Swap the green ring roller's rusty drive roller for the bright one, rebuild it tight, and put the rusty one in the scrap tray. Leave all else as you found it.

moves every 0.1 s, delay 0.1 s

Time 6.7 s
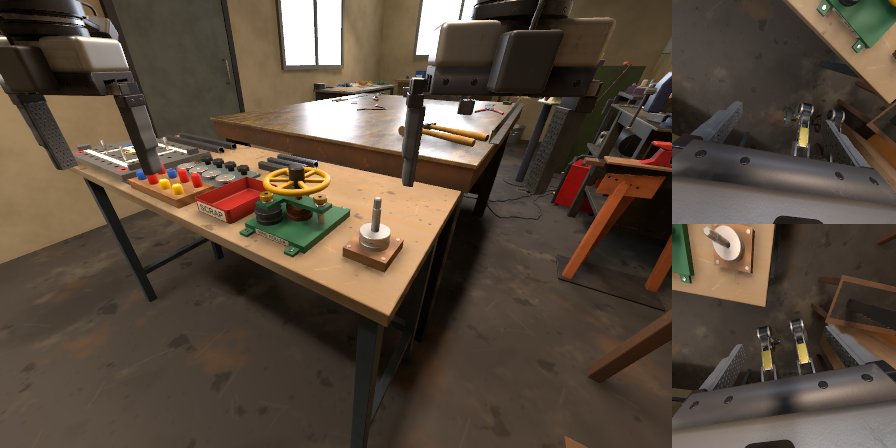C532 R533528314500600500599500486110e587487268 L430530329499600500599501486110e393496271 E509531

hold
R500498500 L500498500
R500493500e500493500 L500493500e500493500
R500486500e500485500 L500485500e500485500
R500479500e500480500 L500479500e500479500
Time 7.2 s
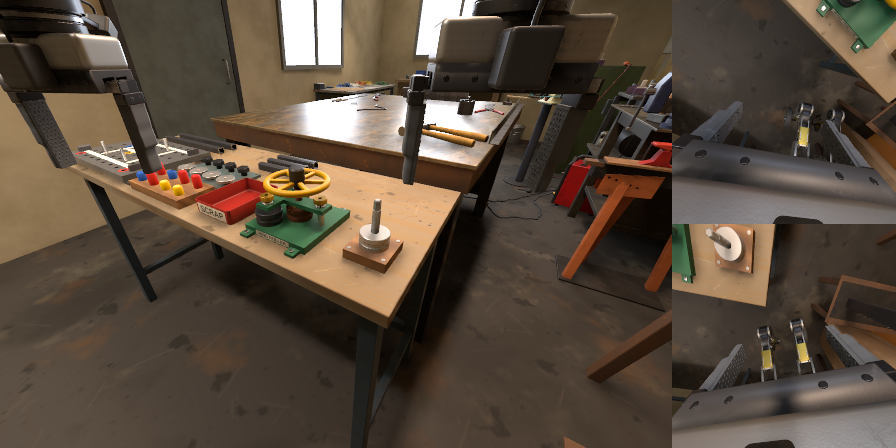C532 R533528314500600500599500486110e587487268 L430529329499600500599501486110e393496271 E509531

R500475500e499478500 L500475500e501477500
R500475500e499478500 L500475500e501477500
R500478500e500479500 L500478500e500479500
R500478500e500479500 L500478500e500479500
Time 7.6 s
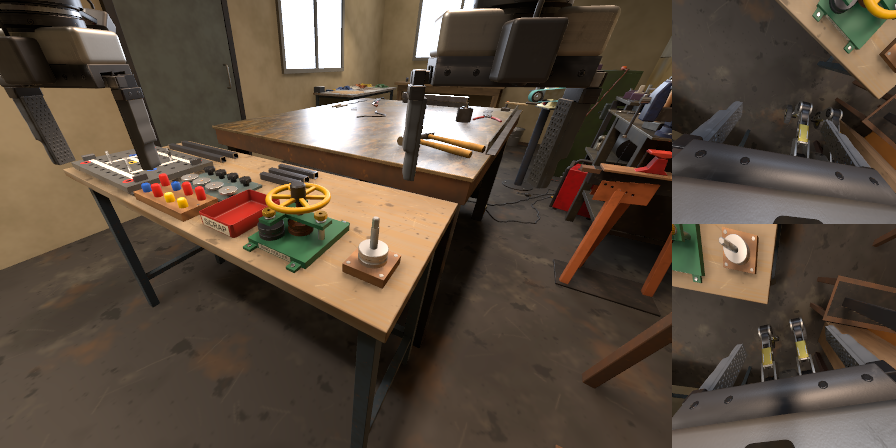C532 R533527314500600500599500486110e587486268 L430528329499600500599501486110e393495271 E509531

R500479500e500479500 L500479500e500479500
R500480500e500479500 L500480500e500480500
R500480500e500479500 L500480500e500480500
R500480500e500479500 L500480500e500480500
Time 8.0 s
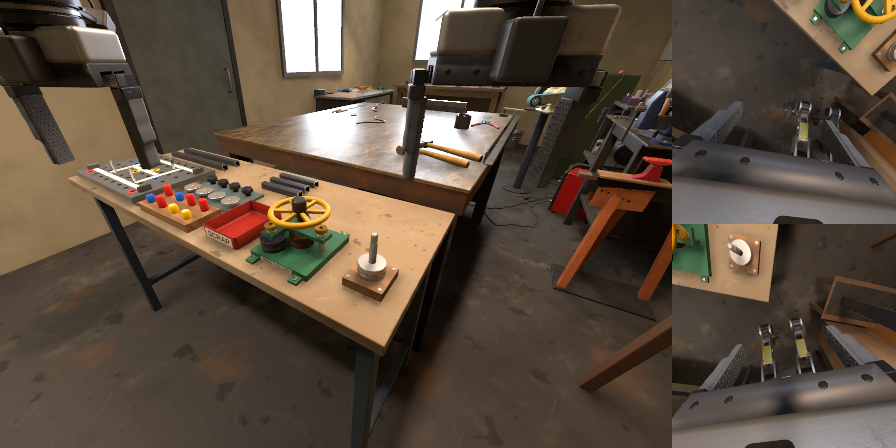C532 R533527314500600500599500486110e587486268 L430528329499600500599501486110e393495271 E509531

R500480500e500480500 L500480500e500480500
R500481500e500480500 L500481500e500480500
R500484500e501481500 L500484500e499481500
R500490500e502485501 L500490500e498485500
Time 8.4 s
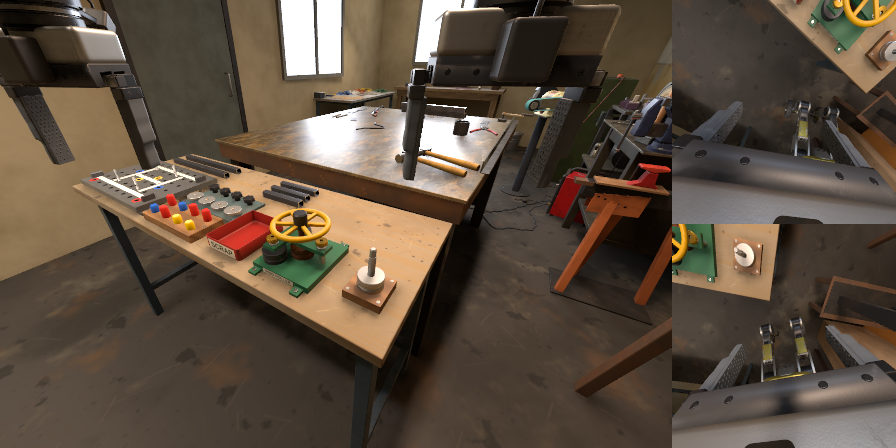C532 R533527314500600500599500486110e587486268 L430529329499600500599501486110e393495271 E509531

L500496500
hold
hold
hold
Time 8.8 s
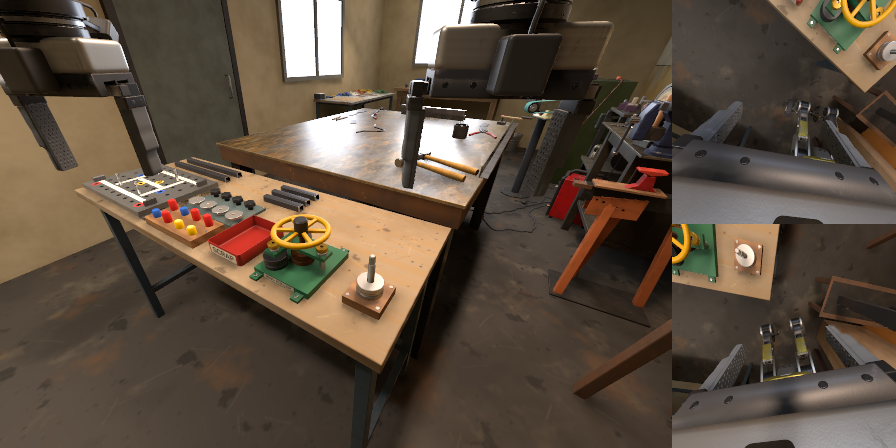C532 R533529314500600500599500486110e588487268 L430530329499600500599501486110e393496271 E509531

hold
B500500501
L500500500 B500500507
B500500517
B500500528
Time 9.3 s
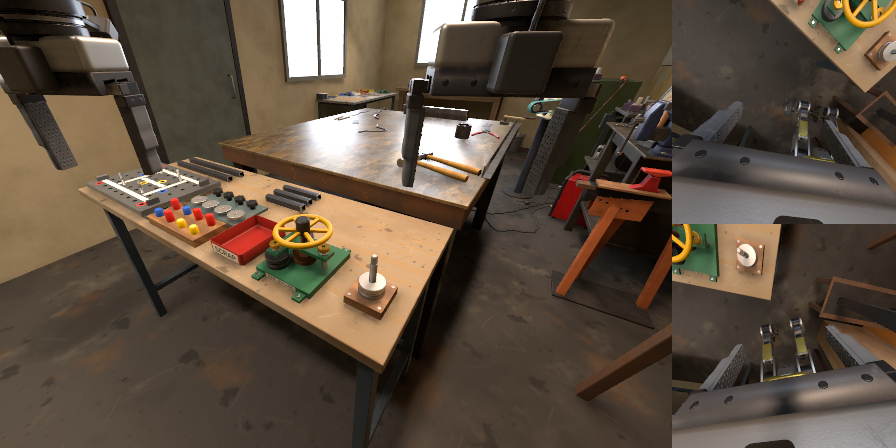C532 R533529314500600500599500486110e587487268 L430530329499600500599501486110e393496271 E509531

R499499500 B500500537
L499500499 B500500546
R499500500 B500500554
B500500561
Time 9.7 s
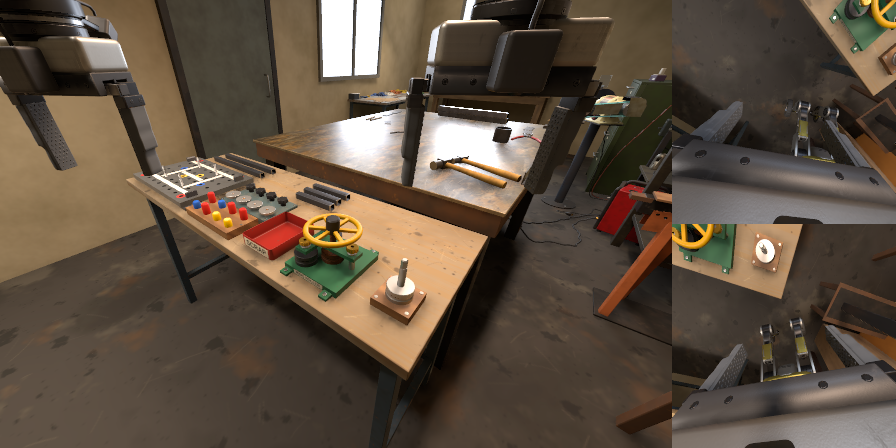C532 R533528314500600500599500486110e587487269 L430530329499600500599501486110e392496271 E509531

L499500500 B500500567
B500500572
B500500576
B500500579
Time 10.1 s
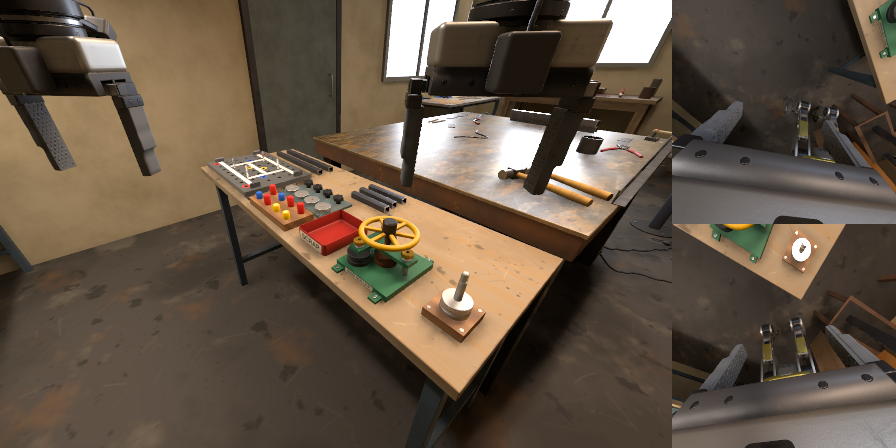C532 R533529314500600500599500486110e587487269 L430530329500600500599501486110e392496271 E509531

B500500581
B500500581
B500500579
B500500576
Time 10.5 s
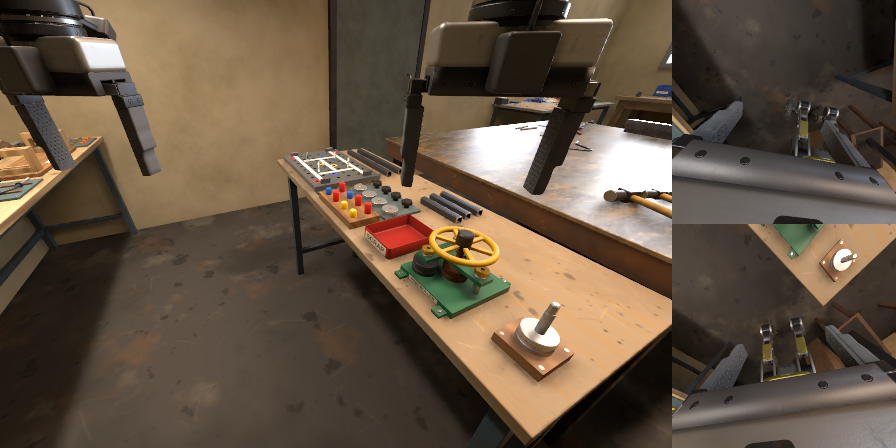C532 R533529314500600500599500486110e587487269 L430530329500600500599500486110e392496271 E509531

B500500573
B500500568
B500500562
B500500554
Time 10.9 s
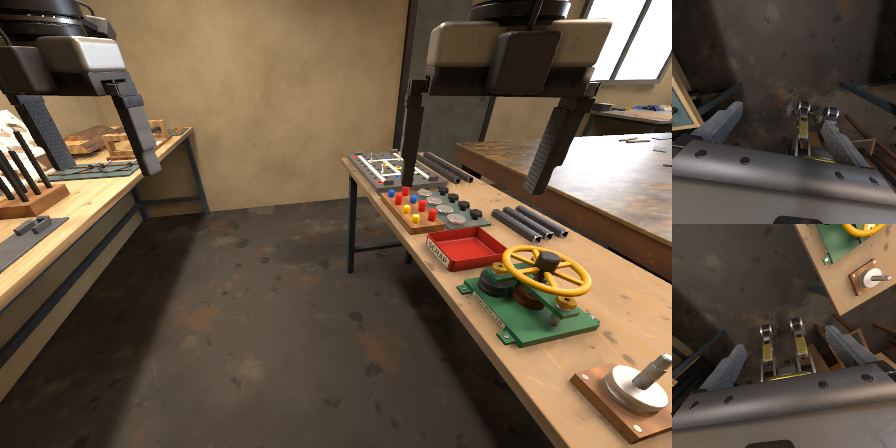C532 R533529314500600500599500486110e587487269 L430530329500600500599500486110e392496271 E509531

B500500546
B500500538
B500500529
L501500500 B500500518
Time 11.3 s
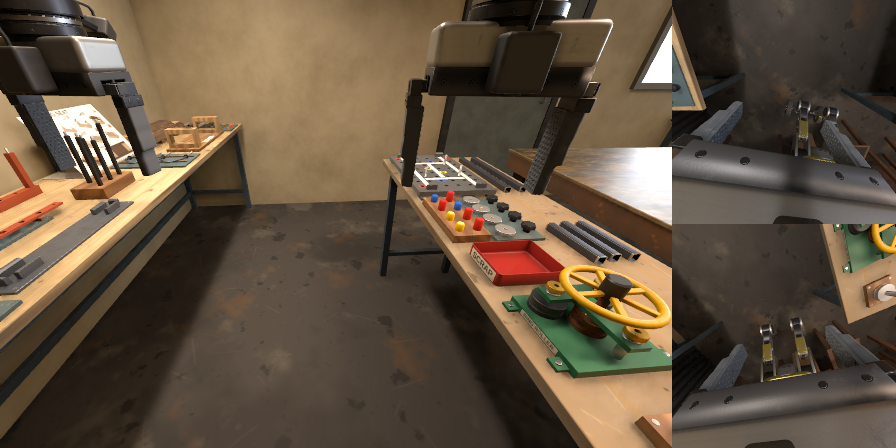C532 R533529314500600500599500486110e587487269 L430530329500600500599500486110e392496271 E509531

R501500500 B500500508
L502500501 B503500502
R501500500 B511500500
B521500500
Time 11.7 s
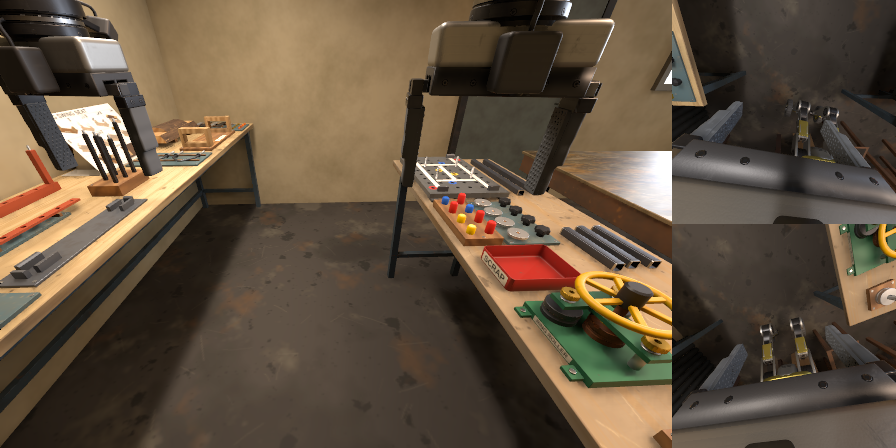C532 R533528314500600500599500486110e587487269 L431530329499600500599501486110e393496272 E509531

B530500500
B538500500
B546500500
L500500501 B553500500
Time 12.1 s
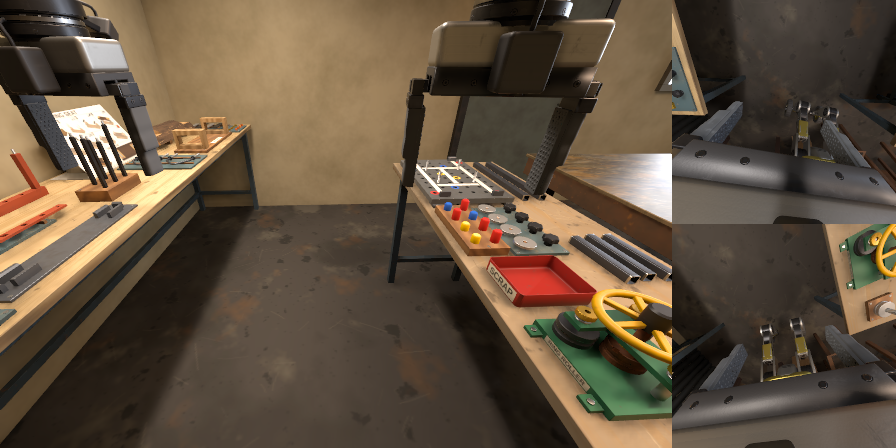C532 R533528314500600500599500486110e587487269 L431530329499600500599501486110e393496271 E509531

B558500500
B562500500
B566500500
B569500501
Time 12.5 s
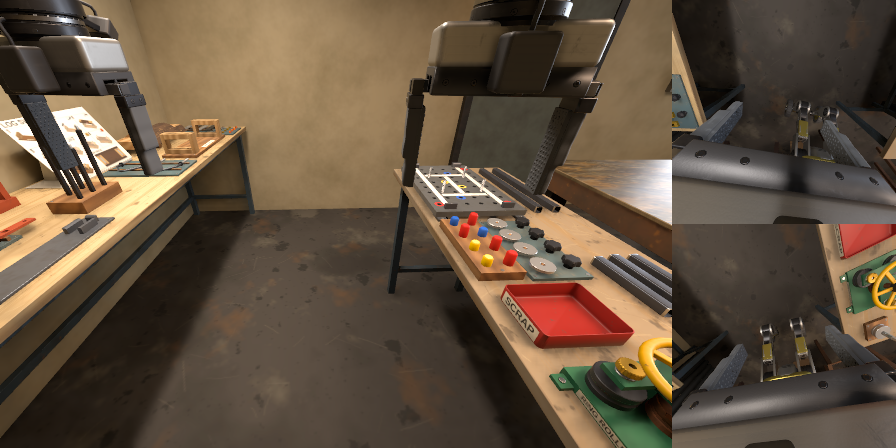C532 R533528314500600500599500486110e587487269 L430530329499600500599501486110e393496271 E509531

B570500501
R500500500 B569500500
B567500500
B564500500
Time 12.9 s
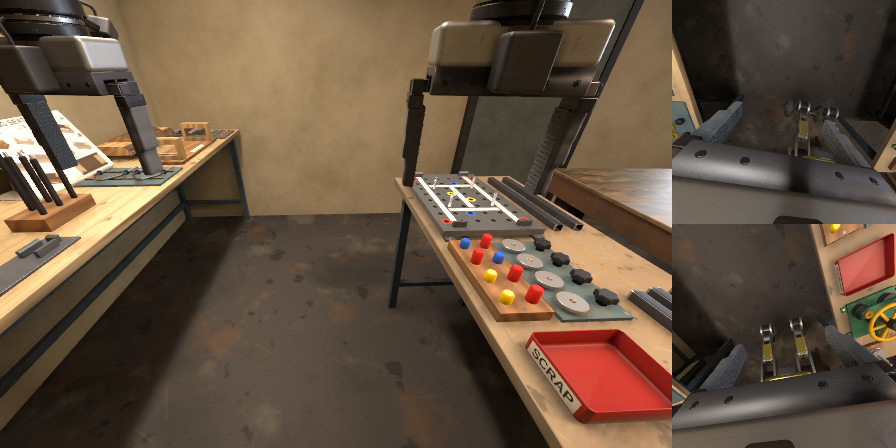C532 R533529314500600500599500486110e587487268 L430530329499600500599501486110e393496271 E509531

B561500500
B556500500
B549500500
B542500500
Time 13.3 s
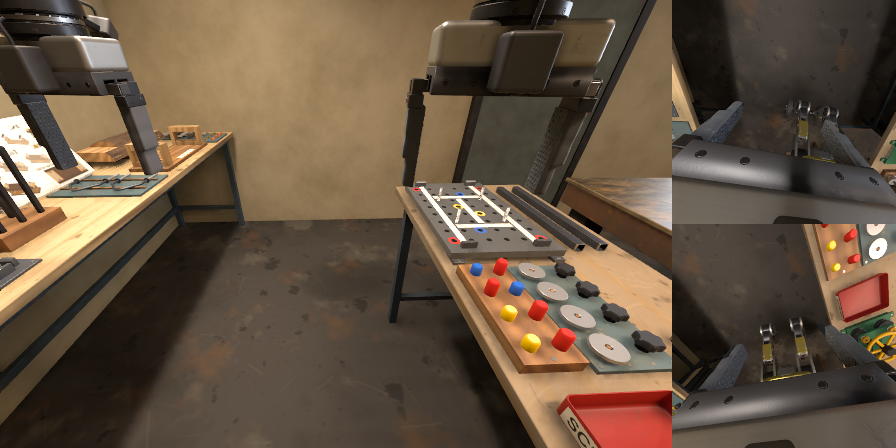C532 R533529314500600500599500486110e587487268 L430530329499600500599501486110e393496271 E509531

B534500500
B526500500
B517500500
B508500500
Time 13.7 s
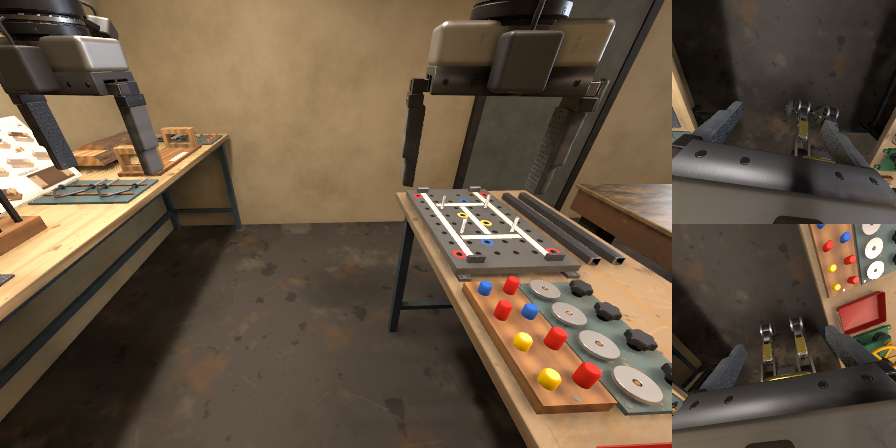C532 R533529314500600500599500486110e587487268 L430530329499600500599501486110e393496271 E509531

B501500498
B499500492
B499500483
B500500475
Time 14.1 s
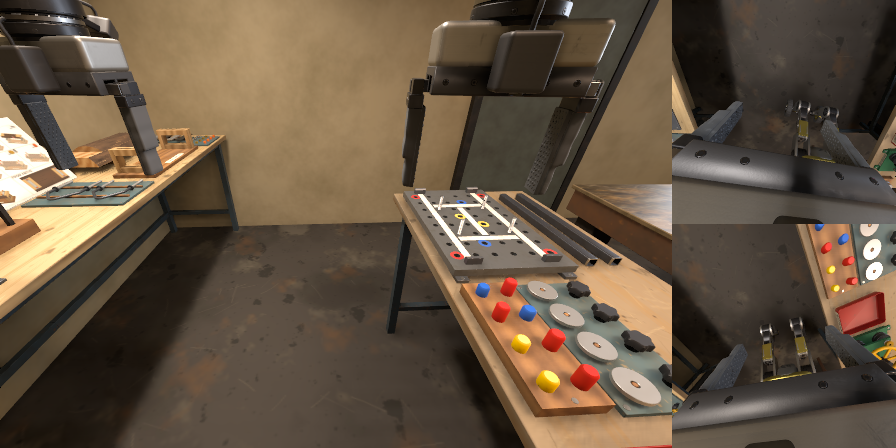C532 R533528314500600500599500486110e588487269 L431530329499600500599501486110e393496271 E509531

R501500500 B501500468
L501500500 B501500461
B500500455
B500500448
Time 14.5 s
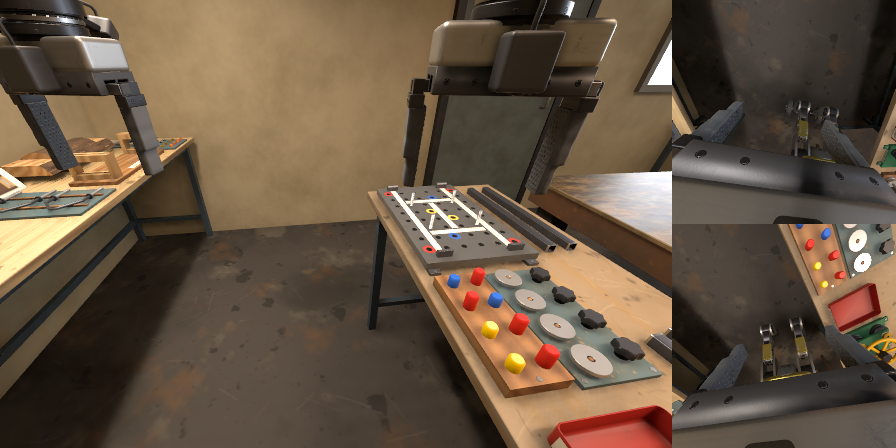C532 R533528314500600500599500486110e588487268 L431530329499600500599501486110e393496271 E509531

B500500442
R501500500 B500500437
B500500433
B500500428
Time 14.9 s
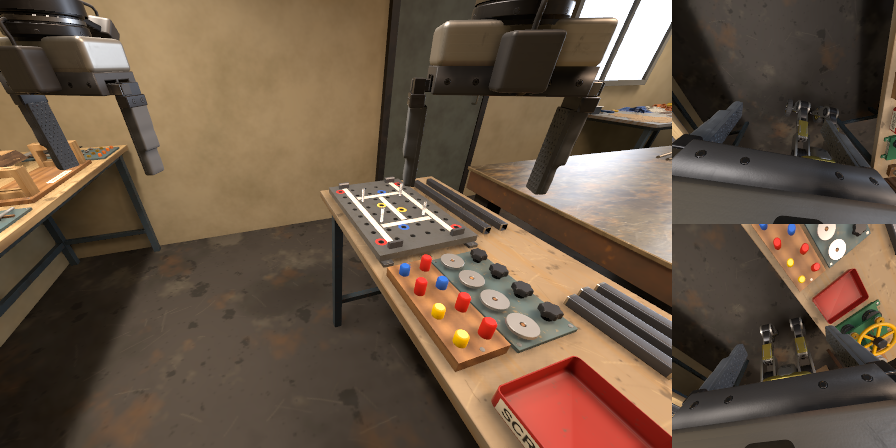C532 R533528314500600500599500486110e588487268 L431530329499600500599501486110e393496271 E509531

B500500424
L501500501 B500500421
B500500419
B500500417
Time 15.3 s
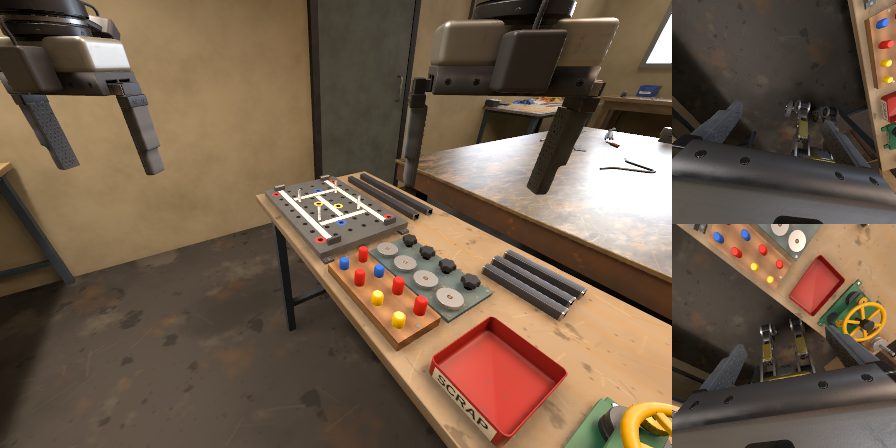C532 R533528314500600500599500486110e588487268 L431530329499600500599501486110e393496271 E509531

B500500416
B500500416
B500500417
B500500418
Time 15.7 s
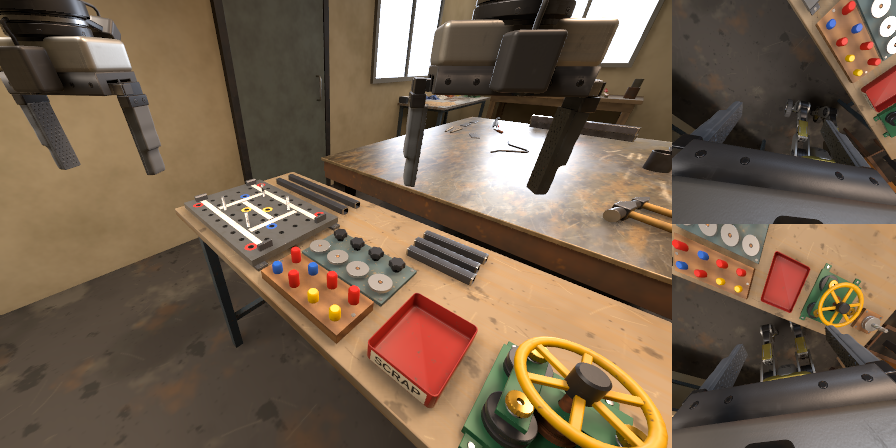C532 R533528314500600500599500486110e588487268 L431530329499600500599501486110e393496271 E509531

B500500419
B500500422
B500500425
B500500429
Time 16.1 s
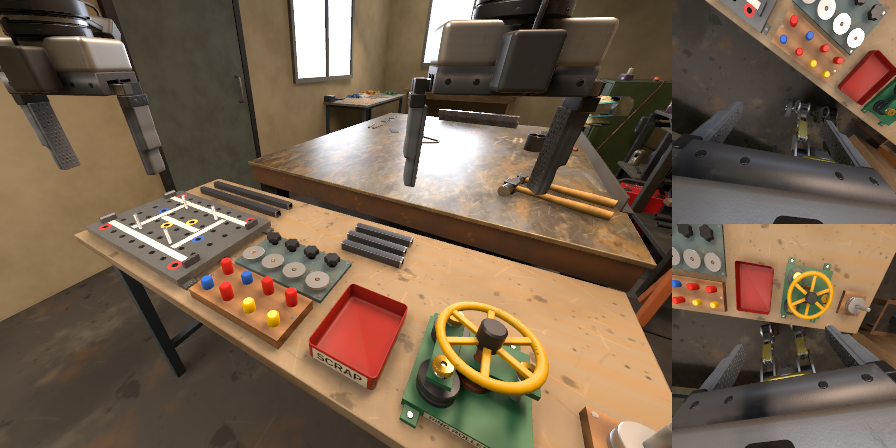C532 R533528314500600500599500486110e588487268 L431530329499600500599501486110e393496271 E509531

B500500434
B500500439
L499500499 B500500444
B500500450
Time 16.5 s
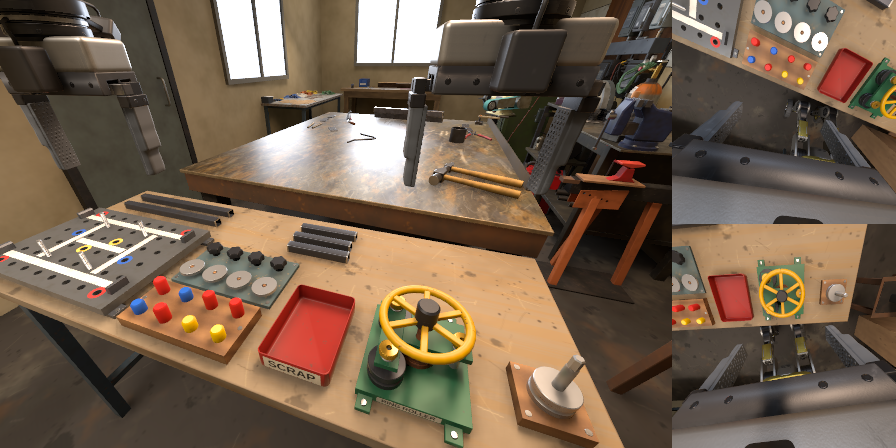C532 R533528314500600500599500486110e588487268 L431530329499600500599501486110e393496271 E509531

B500500456
R499500500 B500500463
B500500471
L499500500 B500500478
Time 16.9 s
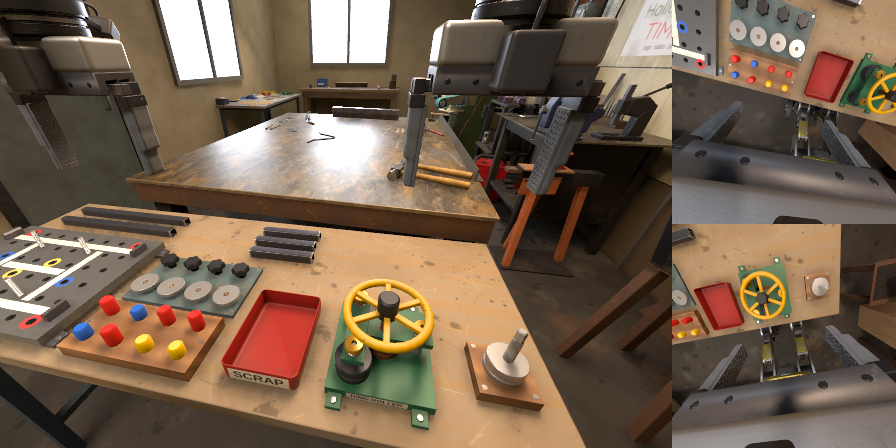C532 R533528314500600500599500486110e588487268 L431530329499600500599501486110e393496271 E509531

B500500485
R499500501 L499500499
hold
L499500500
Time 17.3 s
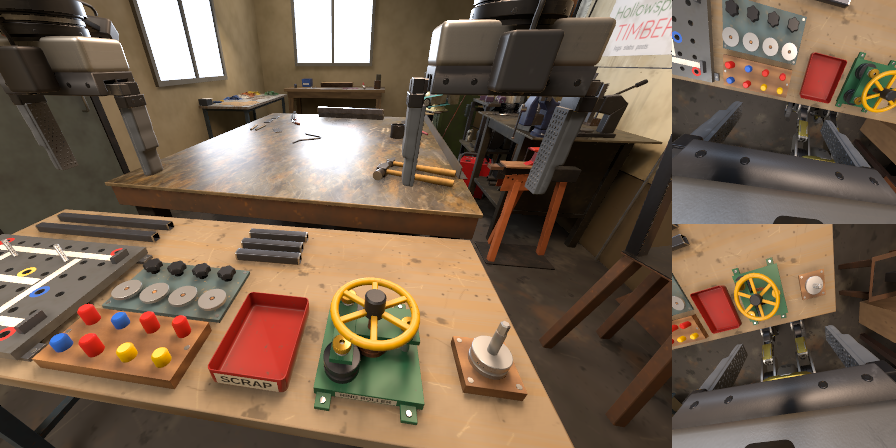C532 R533528314500600500599500486110e587487269 L430530329499600500599501486110e393496271 E509531

hold
hold
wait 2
E493511
E480533
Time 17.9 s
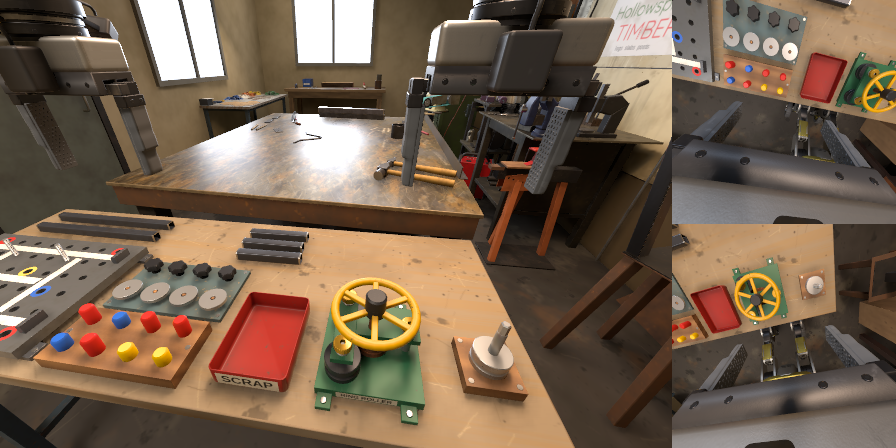C532 R533528314500600500599500486110e587487269 L430530329499600500599501487110e392496270 E509532

E467554
E464558
E474542
hold
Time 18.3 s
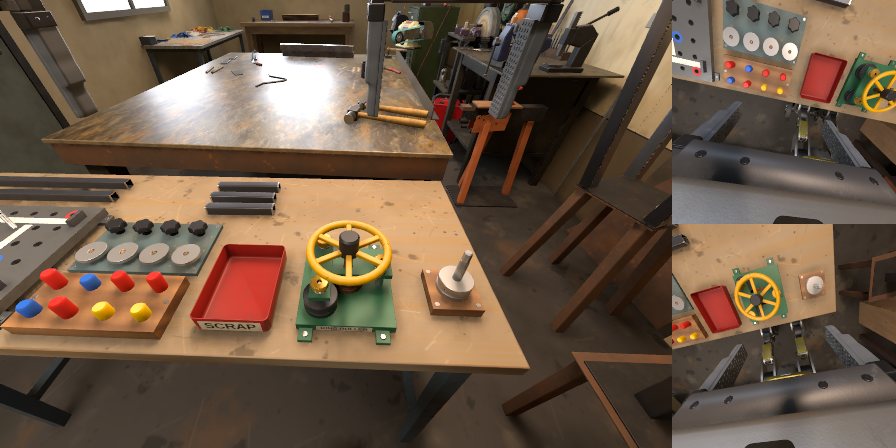C545 R521524319500600500600500499110e581482282 L417525320499600500600501500110e388491257 E501544

hold
hold
hold
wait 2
R497508501500500500460
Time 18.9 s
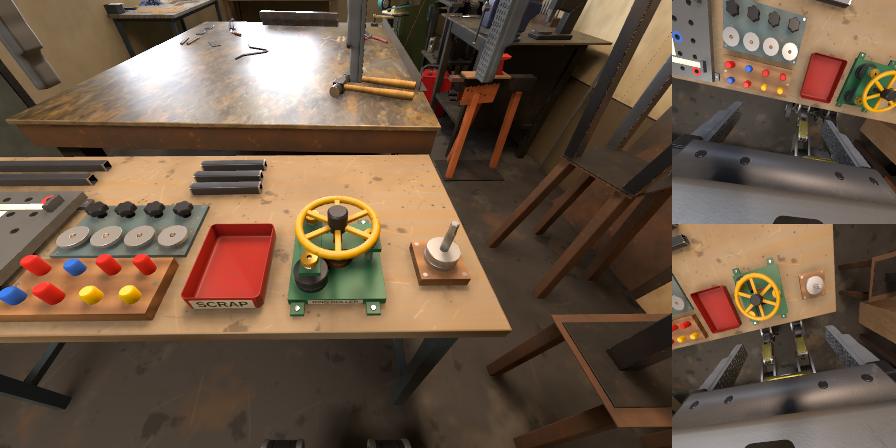C546 R519523320500600500600500501110e580482283 L416525319499600500600501502110e387491256 E500546

R492519503500500500460
R485534507500500500460
R480547510500500500476e488513517
R477556511e484515519
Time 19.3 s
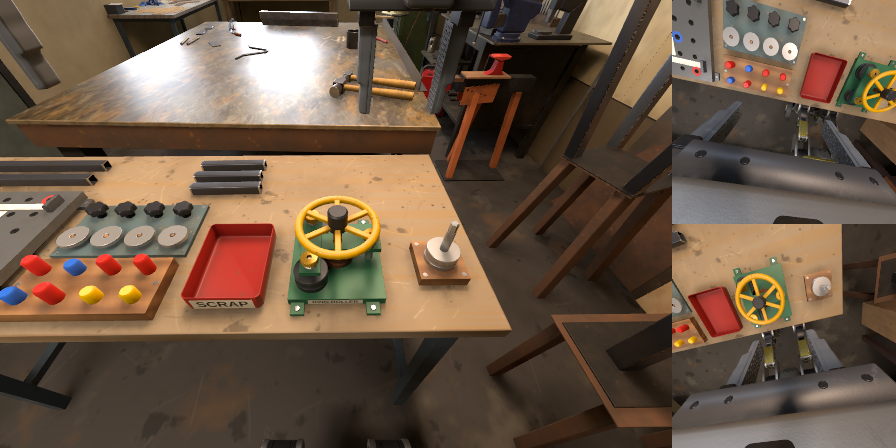C546 R514537323500600500600500501046e577486289 L416525319499600500600501502110e387491256 E500546

R476558511e481518521
R475557510e479521521
R477554510e478522519
R482543508
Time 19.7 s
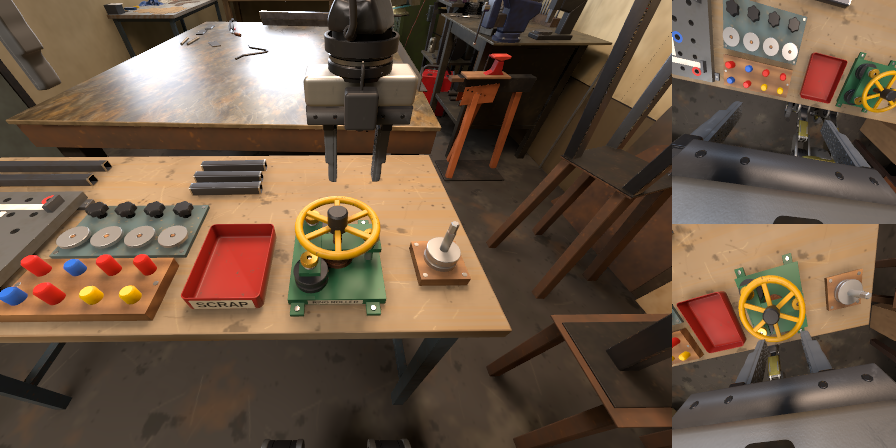C546 R503562327500600500600500501046e568494297 L416525319499600500600501502110e387491256 E500546

R487530505
R492518503
R496510502
hold
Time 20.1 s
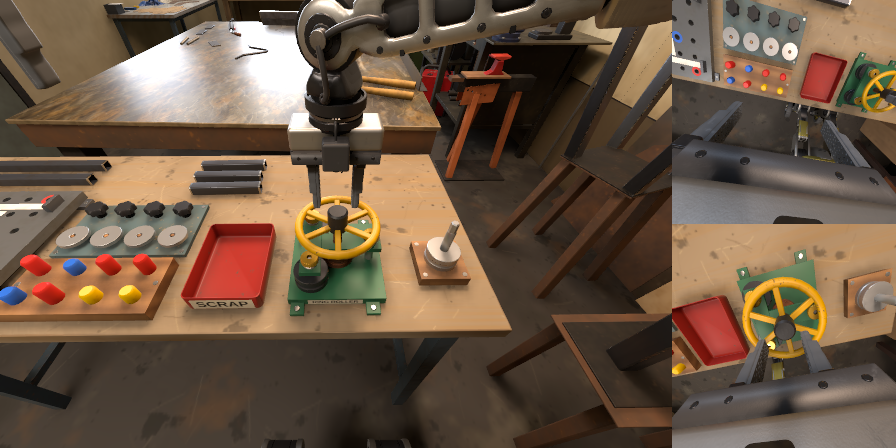C546 R499571329500600500600500501046e563499300 L416525319499600500600501502110e387491256 E500546

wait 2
R499500500
R500501501
R502507502500501500500
R503513504500503500500
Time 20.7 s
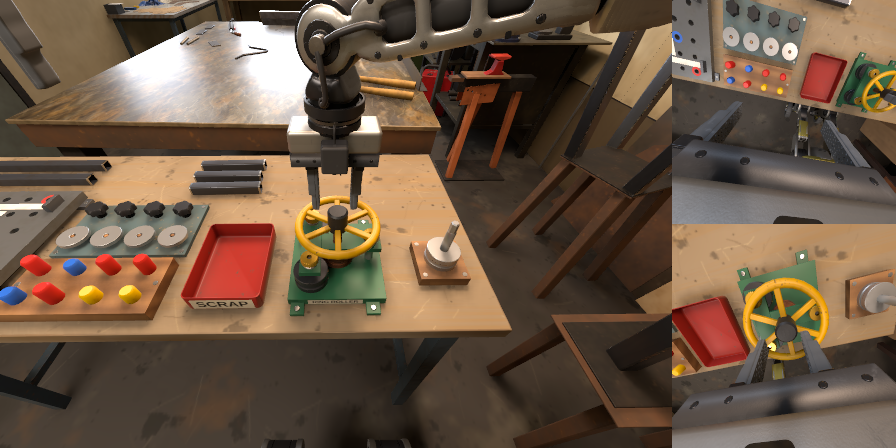C546 R499572329500600500600500501046e563500301 L416525319499600500600501502110e387491256 E500546

R502518503500505500500
R501520501500505500500
R500515500500505500500
R500509500500504500500
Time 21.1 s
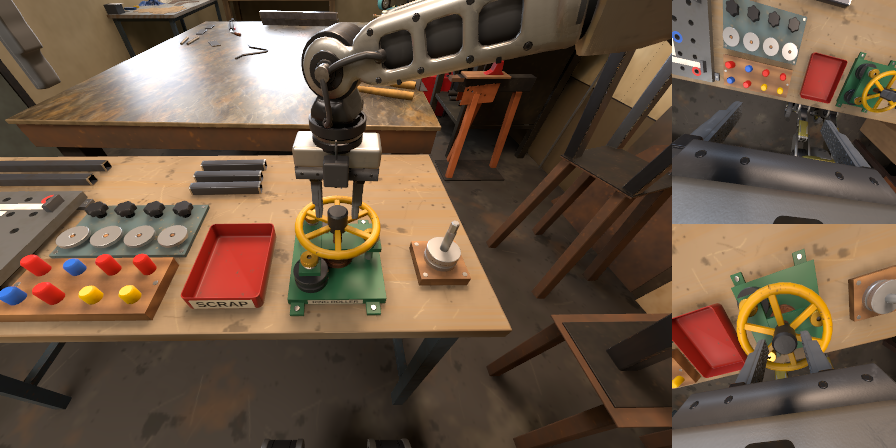C546 R500579330500600500600500495046e563503302 L416525319499600500600501502110e387491256 E500546

R500504500
hold
hold
R500500500500500500460
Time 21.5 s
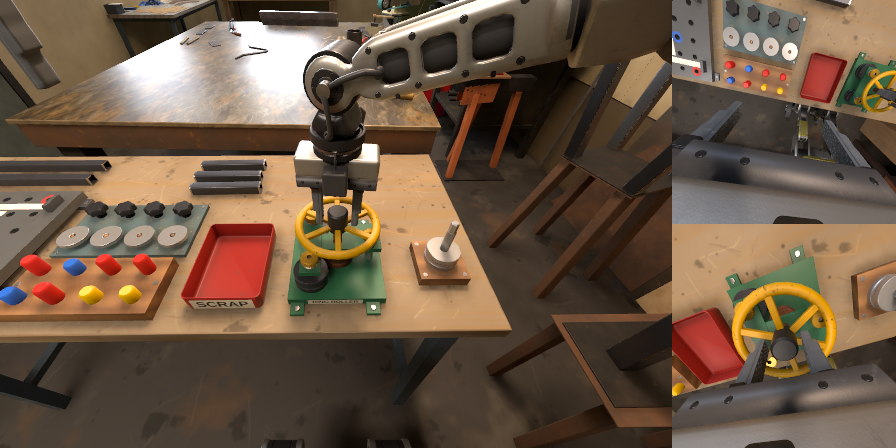C546 R500581330500600500600500492046e563504302 L416525319499600500600501502110e387491256 E500546

R500500500500501500460
R500500500500501500465
R500500500500500500500
hold
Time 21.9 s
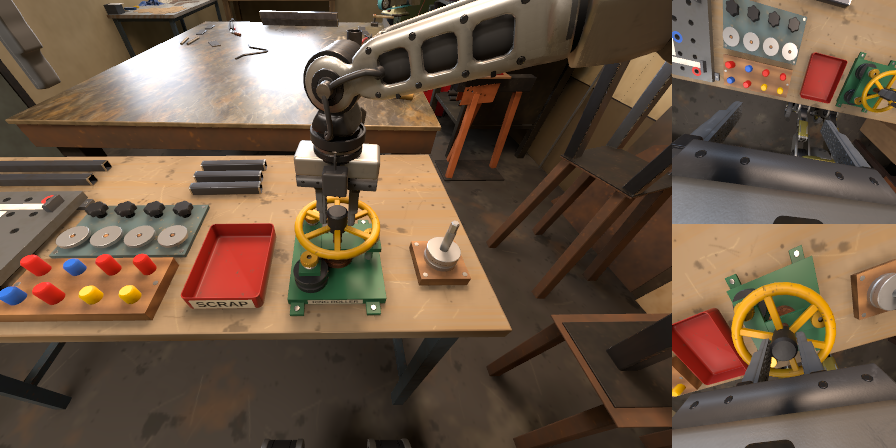C546 R500581330500600500600500491035e563503302 L416525319499600500600501502110e387491256 E500546

hold
R500493500
R500485501e500491496
R501478502e502488494
R505475505e505490495
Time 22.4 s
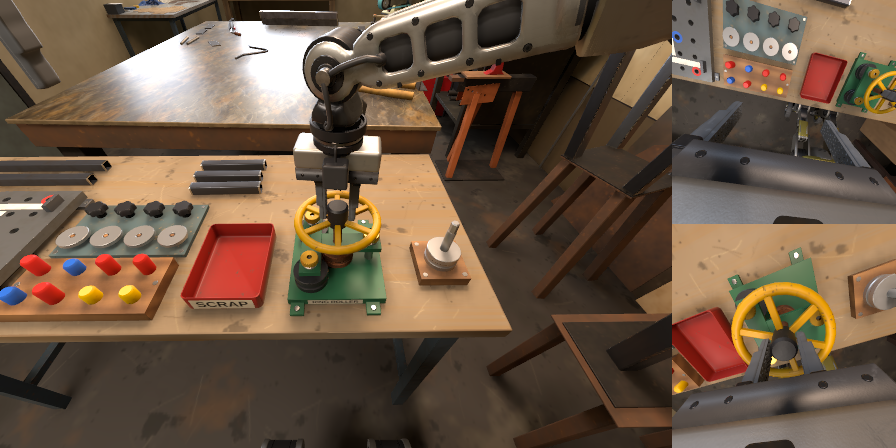C546 R500576330500600500600500491035e563501301 L416525319499600500600501502110e387491256 E500546

R519478516e513495496
R532485527e519501497
R542493536e521507499
R547497540e519510501
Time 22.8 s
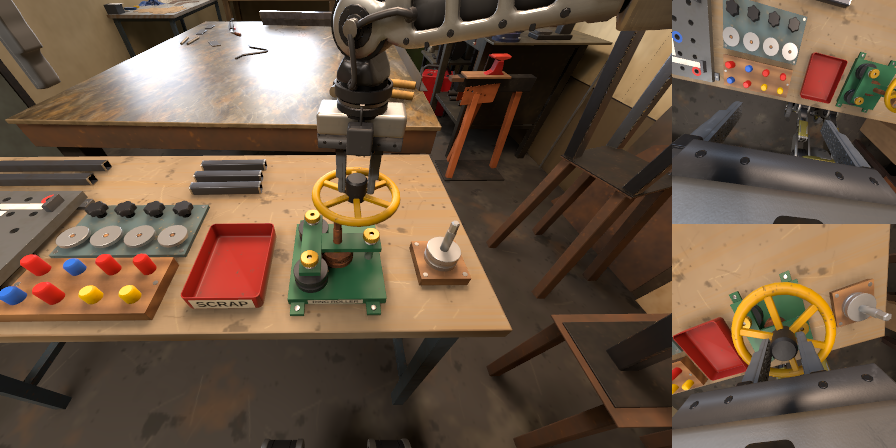C546 R512569341500600500600500491035e570501300 L416524319499600500600501502110e387491256 E500546

R549499542e516512502
R548500542e511513503
R545502539e506514504
R541505535e501515505
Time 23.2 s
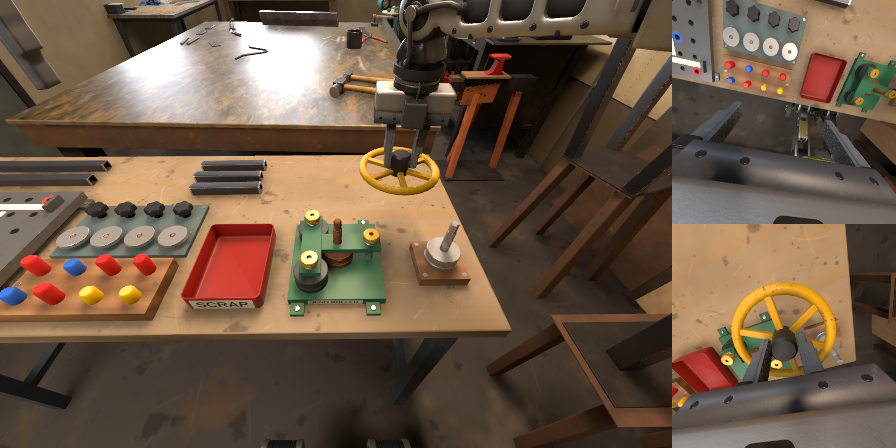C546 R533570359500600499600500491035e576507301 L416525319499600500600501502110e387491255 E500546

R532514528
R522526520
R512541511
R505551504
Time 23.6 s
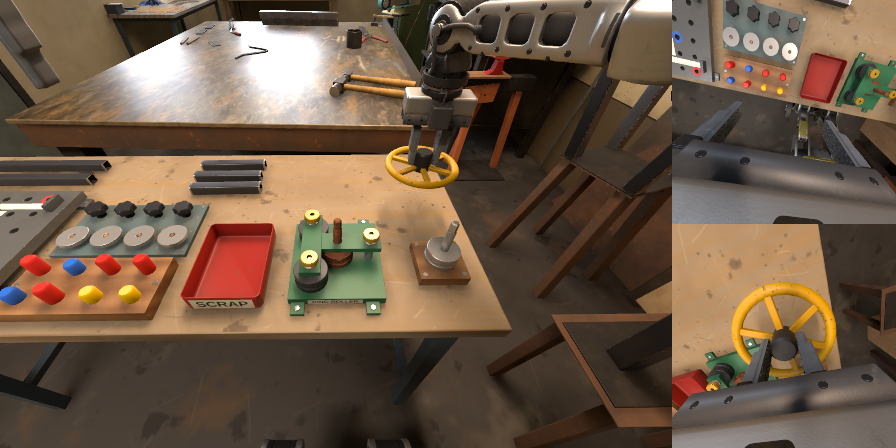C546 R543581368500600500600500491035e575516304 L416524319499600500600501502110e387491256 E500546

R501553501
R499548500
R499535500
R499523500
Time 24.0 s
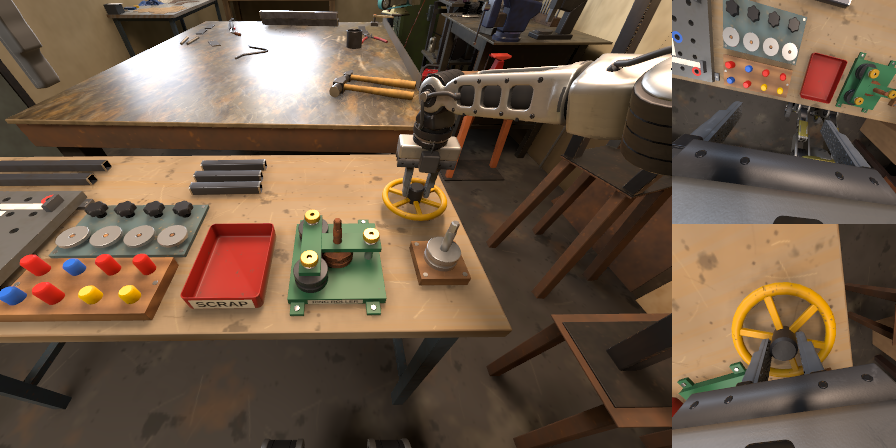C546 R544602368500600500600500491035e574527306 L416524319499600500600501502110e387491255 E500546

R499513500
R500509499500500500515
R500504500
hold
